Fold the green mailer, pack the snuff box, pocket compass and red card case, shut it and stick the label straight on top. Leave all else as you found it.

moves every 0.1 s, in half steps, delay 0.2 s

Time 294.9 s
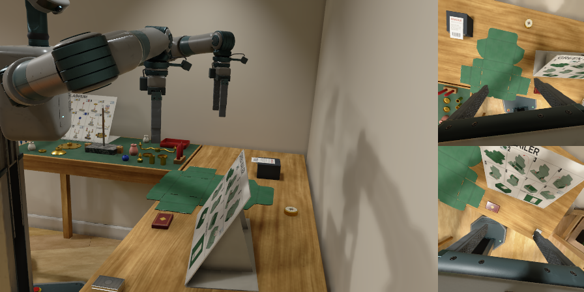C515 R463568514500600500516500401128e440512434 L510565608500600500516500401128e450509669

B521555434
B519550442
B515541452
B510531464
B506519478
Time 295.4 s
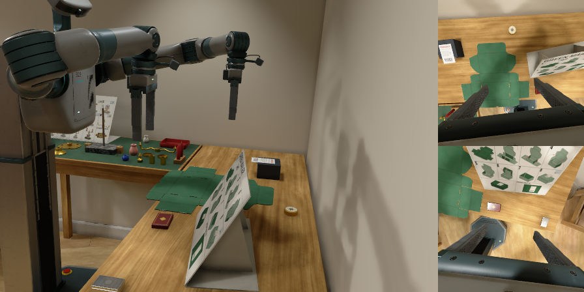C515 R453568519500600500489500401128e408513448 L524565597500600500489500401128e484509670

hold
L496496496
hold
hold
hold
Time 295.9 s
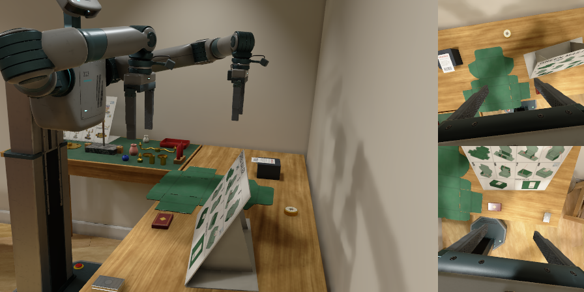C515 R451568520500600500484500401128e404513450 L526565594500600500484500401128e488508670

hold
hold
hold
R497498500
hold
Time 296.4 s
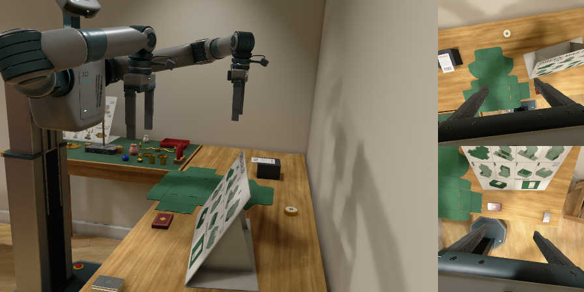C515 R451568520500600500484500401128e404512450 L526565594500600500484500401128e488509670

hold
hold
hold
R497498506
R496500513503502503500
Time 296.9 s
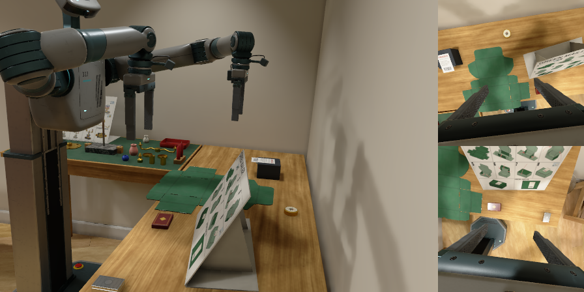C515 R451568519500600500484500401128e404513450 L526565594500600500484500401128e488509669

R493500524507502504500
R489502537510504507500
R487502548514506508500e517498508
R483502561519508512500e520492511
R479500574523510517500e523488514
R475496587526512522500e531490516
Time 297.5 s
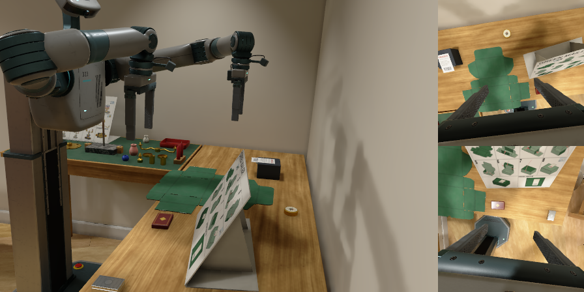C515 R450568524497600505482504402128e406513451 L526565594500600500484500401128e488508669

R471494597529514525500e537492522
R470488607530518529500e540494522
R467482615532522533500e541492523
R466474625533526538500e546490527
R466466634535532542500e547490529
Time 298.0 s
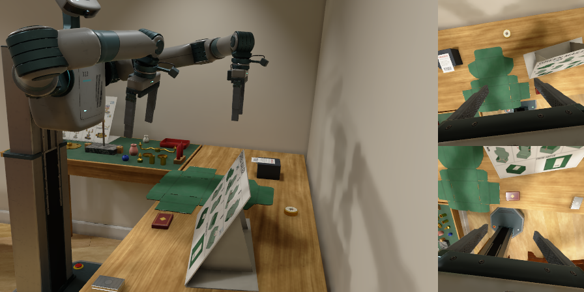C515 R446568541484596523472517406128e411510454 L526565594500600500484500401128e488509669

R469458639535536547500e550492532
R473448643535542553500e550492534
R482440646532546559500e555492539
R493432649530550564500e556488543
R506428650527556570500e559490548
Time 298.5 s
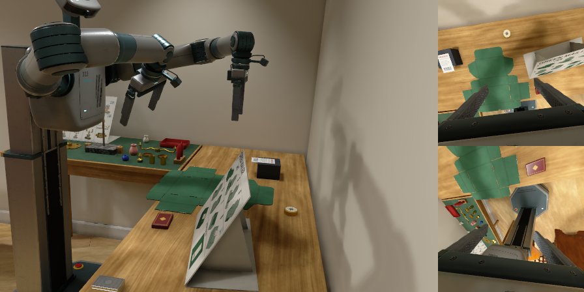C515 R439561569464578551443525422128e423507462 L526565594500600500484500401128e488508669

R523428649524560576500e559492548
R542430646520564580500e559494551
R561438642514568583500e559494554
R580450636509572589500e559498557
R600466630503576592500e559496562
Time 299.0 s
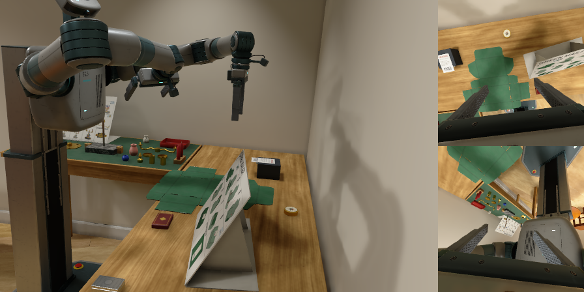C515 R442547598458547577412498453128e434504472 L526565594500600500484500401128e488508669

R615488619498580595500e556496563
R631512609493582596500e558496570
R639538598488588602500e557500571
R637564585484590609500e557504574
R623580571481590612500e554512571
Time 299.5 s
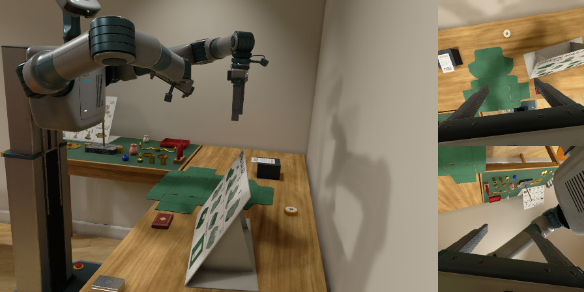C515 R461543620477528593416446495128e443502482 L526565594500600500484500401128e488508669

R599586559484586609500
R572582547486582604500
R549576539491576599500
R532574531493574593500e536530549
R520574525495572589500e535532550
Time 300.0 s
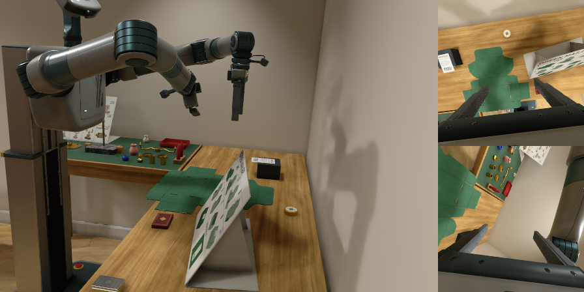C515 R484557635511534593485408536128e454503496 L526565594500600500484500401128e488508669

R510574518496570585500e532532547
R504574513495570581500e531530549
R494574506496570576500e528528549
R489574500494570572500e526528548
R480572495494568569500e524526545
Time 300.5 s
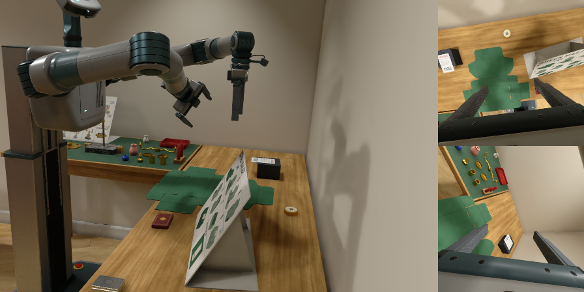C515 R489572640528551582558423528128e460509506 L526565594500600500484500401128e488508669

R476570491494568564500e524530545
R471566486493566560500e521526545
R467562482493564554500e519528543
R463556478493562551500e515522542
R460552475491560547500e515526539
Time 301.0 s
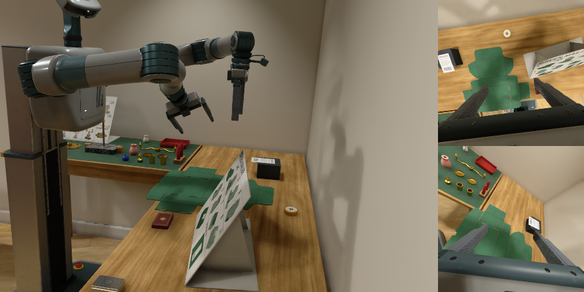C515 R486588639534570562593465489128e466516516 L526565594500600500484500401128e488508669

R458548474491558541500
R458542474489556537500
R460538472489552531500
R461532474488548527500
R463528472489544523500e508518530
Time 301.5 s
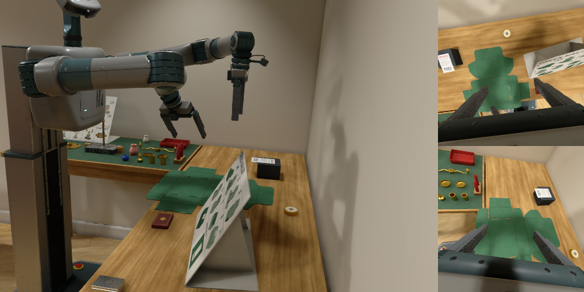C515 R479597634533583546589489456128e468520522 L526565594500600500484500401128e488508669

R464522474489540520500e508524524
R466520475492536517500
R471514478492532514500
R474512481492528511500
R477508483493524510500
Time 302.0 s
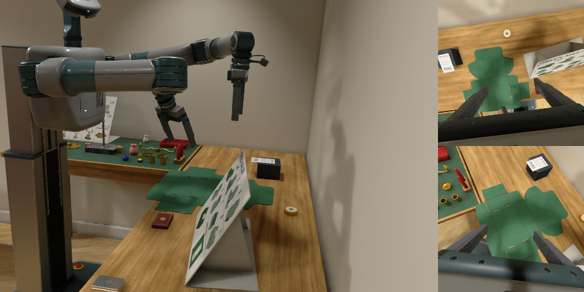C515 R472603629530590530572499431128e470524528 L526565594500600500484500401128e488508669

R481508485493520507500e503514511
R484506488494514506500
R489504492497510503500
hold
hold
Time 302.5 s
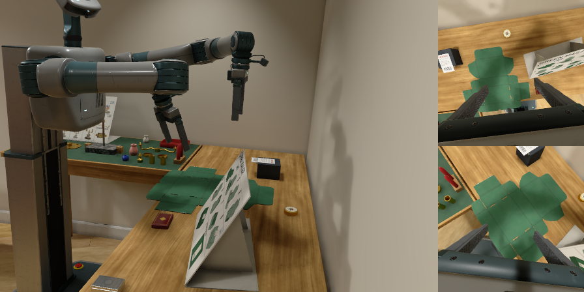C515 R468605626528594521560500420128e471526532 L526565594500600500484500401128e488508669

R496498499
hold
hold
R499498499
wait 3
R497496500
R496496499
hold
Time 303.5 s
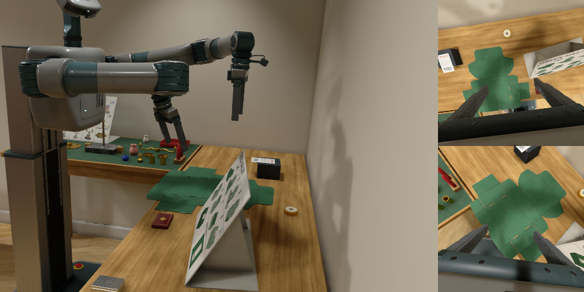C515 R467605625528594520558500419128e471526532 L526565594500600500484500401128e488508669

hold
hold
R497548500499500501460 L517534519500524500500
R497596500499500501460 L538572539499550501500
R497638500499500501460 L553604557499570501500
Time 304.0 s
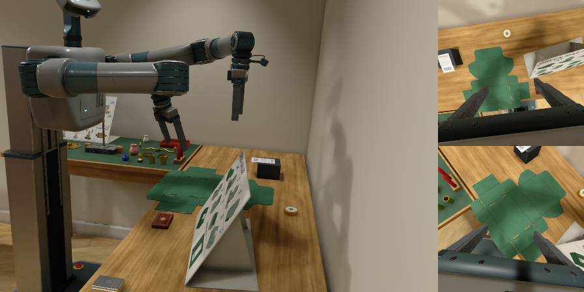C515 R467605625528594520558500419128e471526532 L526565594500600500484500401128e488508669

R500642500500500500467e497606506 L561614564499578501500
R499606499 L562616565499580501500
R494558497 L562614565499580501500
L561614564499582501500e503572514
L561616564500582500500e502568507
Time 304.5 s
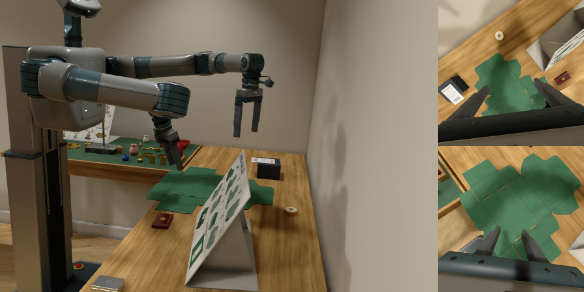C515 R467629625527594520558500419060e471544534 L539588606498600499436498423128e490524676

R499500499 L562616565499582499500e503566500
L562616565499582499500e501568493
L562616565499580499500e501570484
L562614565500580500500e498570470
L562614565500580500500e498570453
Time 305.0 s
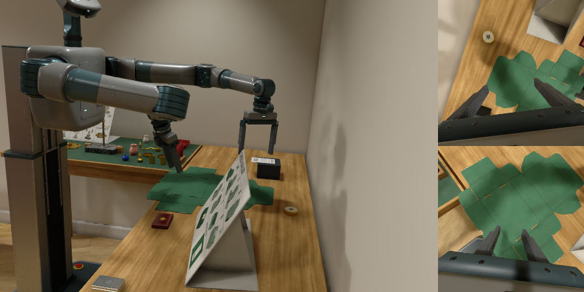C515 R467630625527594520558500419060e471545534 L551611619496600500405496470128e491537677

L558608561500578500500e497570436
L540580544499556499500e499552446
L522544524499532499500
hold
hold
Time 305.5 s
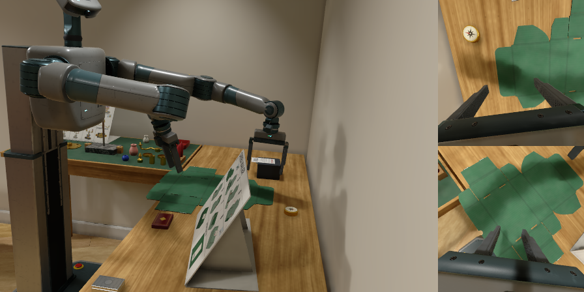C515 R467630625527594520558500419060e471545534 L561630630495600500401495513128e490547670

L497498500
L497498500501500499500
R499504499 L497502500
R499536499 L496522499
R499572499 L493546499
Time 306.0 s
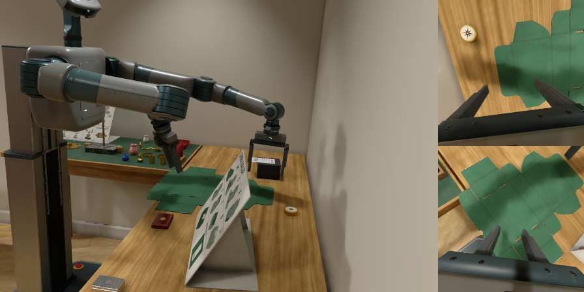C515 R467630625527594520558500419060e471545534 L562631631496600501401496516128e490549669

R499596499 L490568499
R499600499e489568503 L489578497
R499586499e489558503 L490580499
R497568497 L489574500
R499550499 L492552500
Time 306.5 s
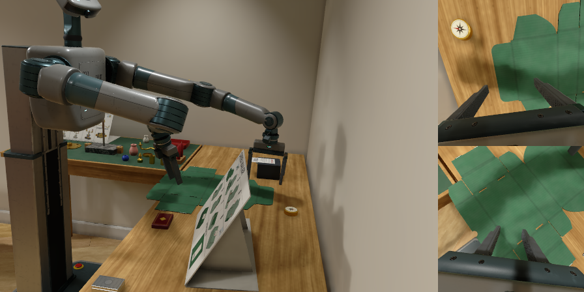C515 R467645625527594519558500419060e469555534 L562642630495600501401495516128e489554667

R499540499 L492528500
R499526499
L494502500
hold
hold
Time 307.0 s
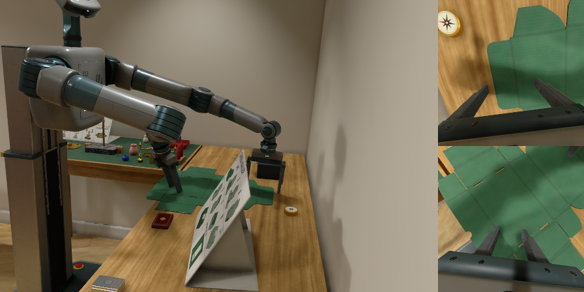C515 R468652625528594520558500419060e468561534 L561650630496600501401496516128e488560663

hold
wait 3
L496496501
L496494501
hold
L496496501
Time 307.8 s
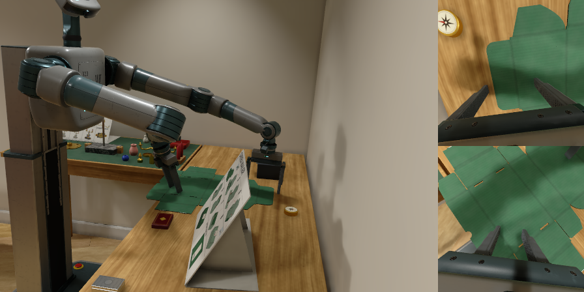C515 R468652625528594520558500419060e468561534 L561651630496600501401496516128e488561663

hold
hold
hold
R497518497 L496510501
R497516497 L493522502
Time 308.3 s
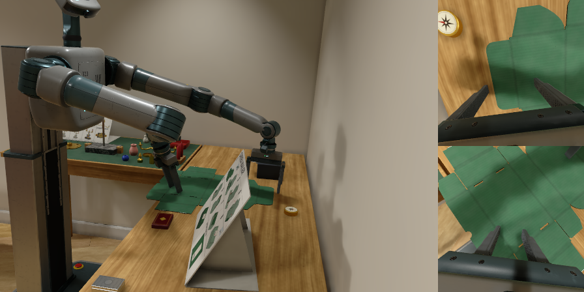C515 R468652625528594520558500419060e468561534 L560650630496600501401496516128e488560664

L493522502
hold
L492502500
L484502502500502500500
L480502503
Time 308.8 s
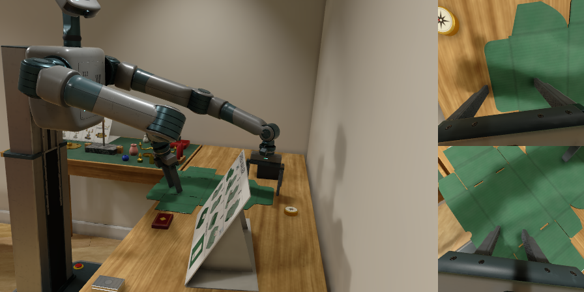C515 R468652625528594520558500419060e468561534 L560653631496600501401496516128e488562663

L477500503
L480500503
hold
hold
hold
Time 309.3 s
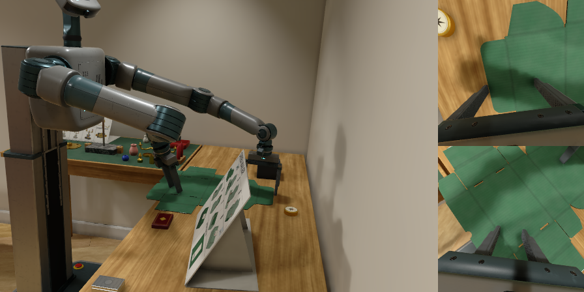C515 R468652625528594520558500419060e468561534 L558653631497600501401497517128e488562670

hold
L492492500
L492482500
L492474500e503482503
L490466502
L487452502
L483438500
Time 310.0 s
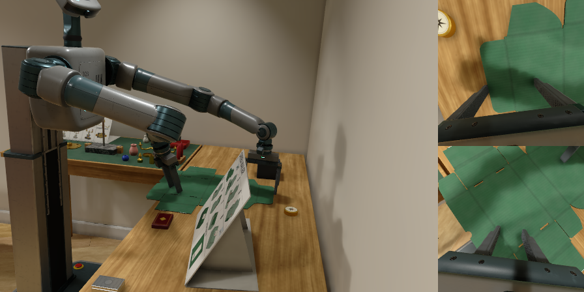C515 R468652625528594520558500419060e468561534 L557651631497600501401497517128e488559672

L476426502
L470422502
L465422502
L458426504e501460540
L452430504e498458542
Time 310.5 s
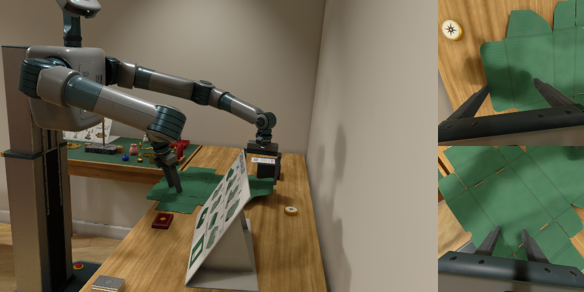C515 R468652625528594520558500419060e468561534 L555638632498600501401498517128e489551681

L448436505
L458454504
L473480502
L507516496
L537548491
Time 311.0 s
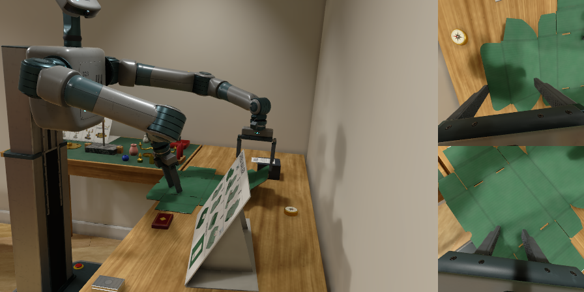C515 R467652625528594520558500419060e468561534 L549626633499600501401499516128e488544690

L554574488
L555586486
L549596489
L538598492
L517584497
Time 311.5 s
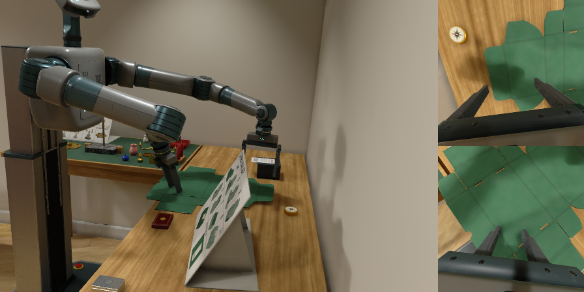C515 R467652625528594520558500419060e468561534 L556634631496600501402496517128e489550678

L496560501
R499516499 L490534504
hold
L490506502
L484504502
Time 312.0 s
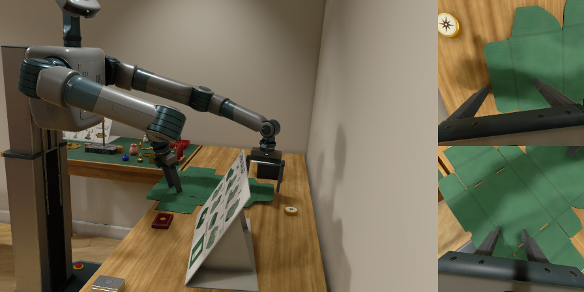C515 R467652625528594520558500419060e468561534 L559649631495600501402495517128e488560667

L480502503
L479500505e500494523
L483490503
L487476502
L480452500
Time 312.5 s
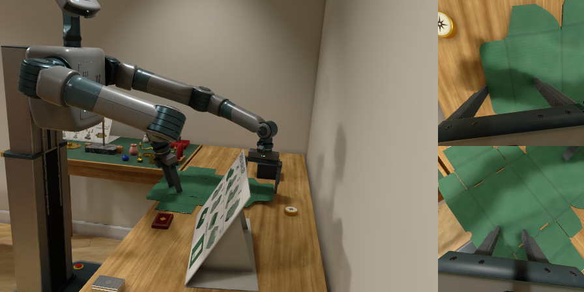C515 R467652625528594520559500419060e468561534 L557651631496600501402496517128e488559672

L473430502
L465416505
L456414505
L448416508
L441418507e498454551
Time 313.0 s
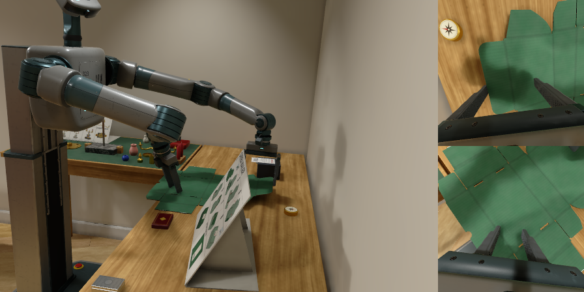C515 R467652625528594520559500419060e468561534 L554639632498600501401498517128e489551682

L434422508e495456551
L428428508e491456553
L422434511
L415442513
L401462516
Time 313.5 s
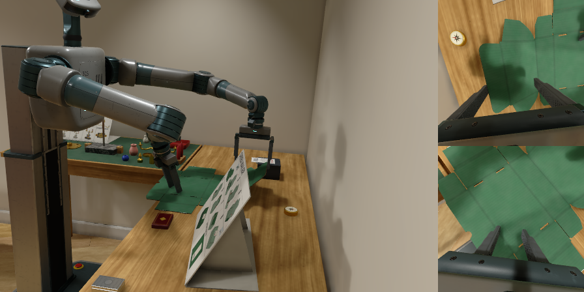C515 R467652625527594520559500419060e468561534 L546624633500600500401499516128e488543693

L384486519
L370504522e472498573
L365514522
L363524524
L375532521
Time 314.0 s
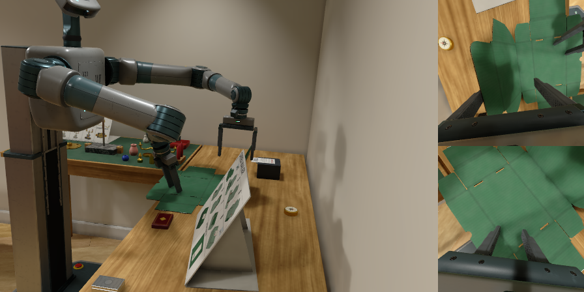C515 R467652625528594520559500419060e468561534 L527617636498600501401498517128e483539707

L421530513
L475522503500500503472
L515514495
L535510492501500501460
L542508491500500500470
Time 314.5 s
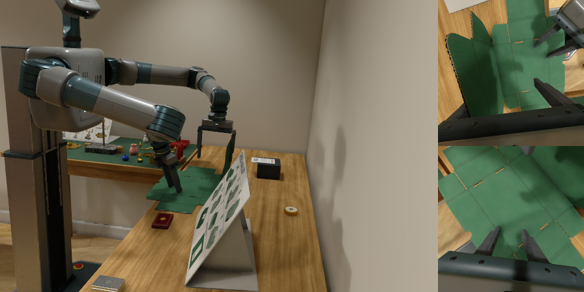C515 R467652625528594520559500419060e468562534 L507622640497600501401497517125e478542717

L545508491500500500460
L545510491500500500470
L541510492
L528508494
hold
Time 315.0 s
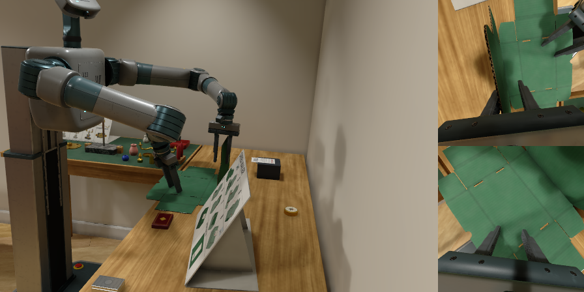C515 R467652625528594520559500419060e468562534 L515624638496600501401496517041e480543713

L506500497
L501498499500500500472
hold
hold
hold
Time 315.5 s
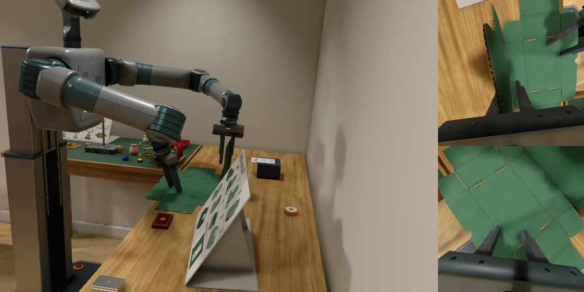C515 R467652625528594520559500419060e468562534 L519625638496600501401496517013e481544710

L499502499499500499500
L501520499500500494500e500508497
L504538499498500490500e499516499
L504538499
hold
hold
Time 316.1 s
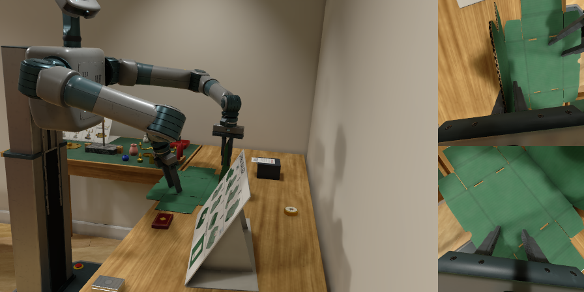C515 R467652625528594520559500419060e468561534 L520629637499600501401499517013e481545711

hold
hold
L499502499500500500488
hold
hold
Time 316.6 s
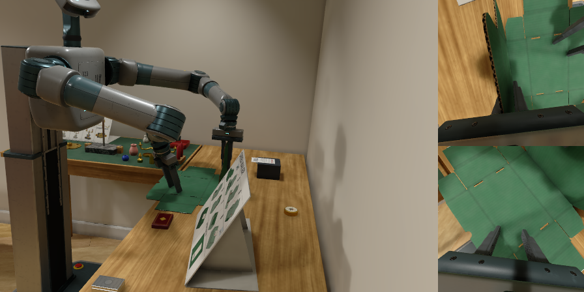C515 R467652625528594520559500419060e468561534 L520630637500600500401500517013e481546711

hold
hold
hold
L492468500
L483438503
L465416505
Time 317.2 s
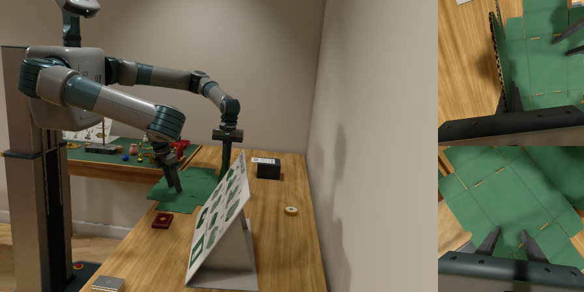C515 R467652625528594520559500419060e468561534 L520631637499600500401499516003e481546711

L448414508
L431422511
L415438513e482468536
L406460515e481474537
L398482516
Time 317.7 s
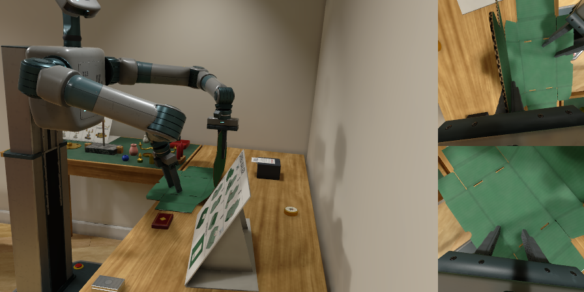C515 R467652625528594519559499419060e468561535 L513618638502600500401502516003e479540716

L398508516
L401530516502502510500
R500516497 L418548513503502514500
L438560510503502520500
L461564506505502521500
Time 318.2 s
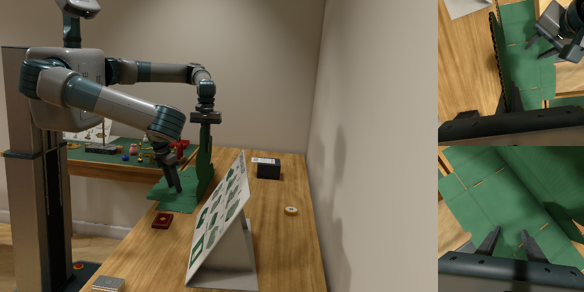C515 R467652625528594520559500419060e468562534 L493615642503600500401503516003e474538725

L477558503505502518500
L487546502503502514500
hold
hold
hold
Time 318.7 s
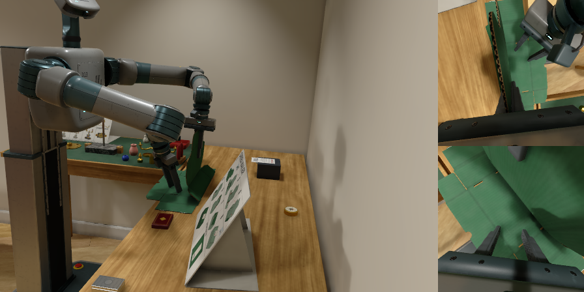C515 R467652625528594520559500419060e468562534 L488621643495600501401494516003e474542724

L493528502
L496522501
L510502498503502508500
L527480495503502514500
L545464493505502518500
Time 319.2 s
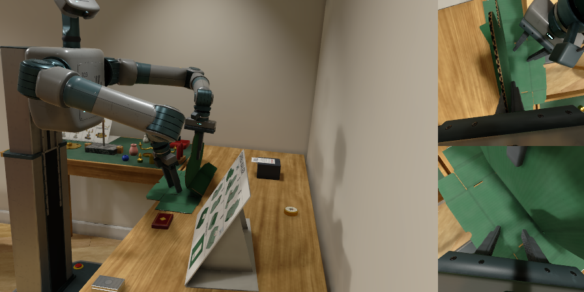C515 R467652625528594520559500419060e468562534 L487623643492600501402492516003e474543723

L558456489503502520500e527474454
L566460489505502521500
L570468487505502524500
L573476487505502527500
L576484484506502528500
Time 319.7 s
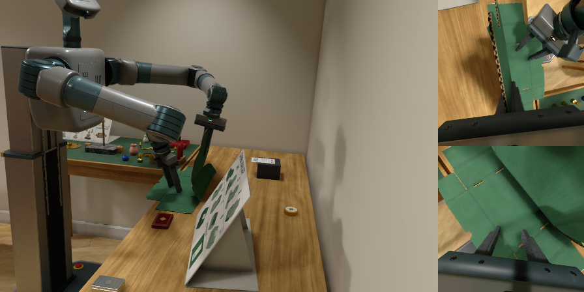C515 R467652625528594520559500419060e468562534 L496617641481598503403481516003e478540718

L576492484506502531500
L575498486506502531500
L555500489
L531498494504500513500
hold
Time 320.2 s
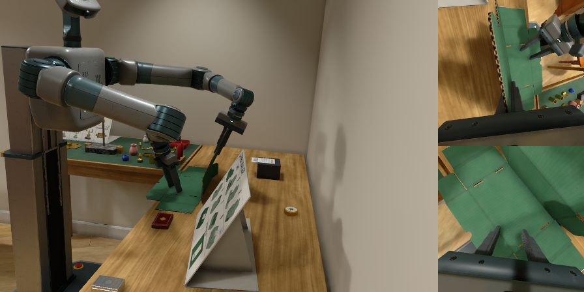C515 R467652625528594519558499419059e468561535 L510615639462592506409462515003e485541702

L503494500501500501500
hold
hold
L500498500501502501532
L500498500
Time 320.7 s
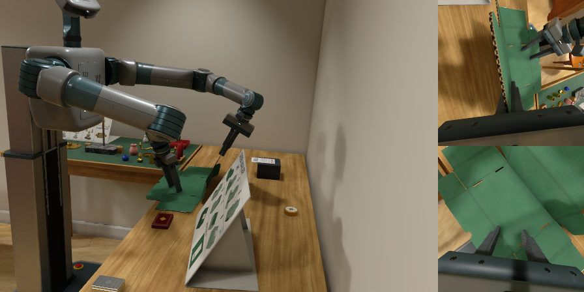C515 R467652625529594519558499419059e468561535 L514615638457590507411457515003e487542696

hold
L499502499
L511474497
Re497508497 L535424492e511456469
Re497508500 L559374488e515426447
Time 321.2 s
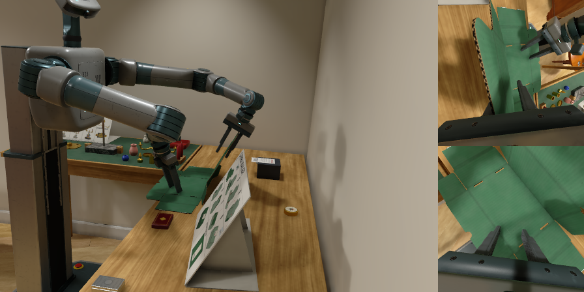C515 R467652625528594520558500419059e468562534 L514615638457590508411456515035e487542695

L570346484e514398428
L562336487e508380425
L542334491e499372435
R499506499 L504360499499498496500e488384483
R497486497 L462406508493498490500
